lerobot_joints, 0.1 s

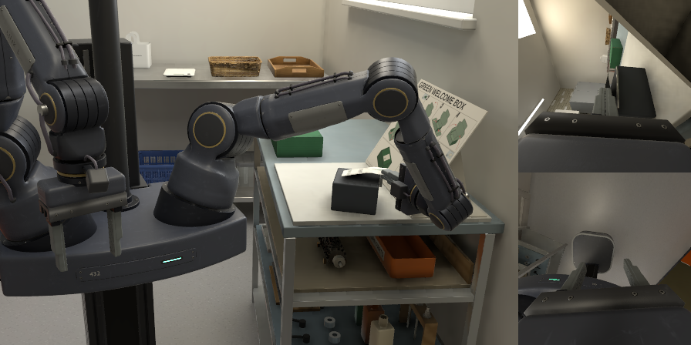R joints -75 23 -53 126 0 48 10, 309 -94 167, 0 0 -100, 22 -98 0, 70. L joints 43 57 -35 81 -53 91 56, 54 628 111, -100 3 0, 0 -1 -100, 0. Torso joints 583. Base. Camera 1061 -156 554, -86 38 -34, 40 92 2
{"right_j1.pos": -74.8, "right_j2.pos": 23.3, "right_j3.pos": -52.7, "right_j4.pos": 125.8, "right_j5.pos": -0.1, "right_j6.pos": 47.6, "right_j7.pos": 10.4, "right_grip.pos": 63, "left_j1.pos": 43.2, "left_j2.pos": 57.1, "left_j3.pos": -35.4, "left_j4.pos": 80.6, "left_j5.pos": -53.3, "left_j6.pos": 90.9, "left_j7.pos": 55.7, "left_grip.pos": 0, "t1.pos": 583.4, "forward.pos": 0.0, "left.pos": 0.0, "turn_left.pos": 0.0}

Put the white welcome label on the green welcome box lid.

{"right_j1.pos": -74.8, "right_j2.pos": 23.3, "right_j3.pos": -52.7, "right_j4.pos": 125.8, "right_j5.pos": -0.1, "right_j6.pos": 47.6, "right_j7.pos": 10.4, "right_grip.pos": 63, "left_j1.pos": 40.7, "left_j2.pos": 51.8, "left_j3.pos": -37.0, "left_j4.pos": 87.6, "left_j5.pos": -54.7, "left_j6.pos": 89.8, "left_j7.pos": 56.7, "left_grip.pos": 0, "t1.pos": 583.4, "forward.pos": 0.0, "left.pos": -0.1, "turn_left.pos": 0.0}
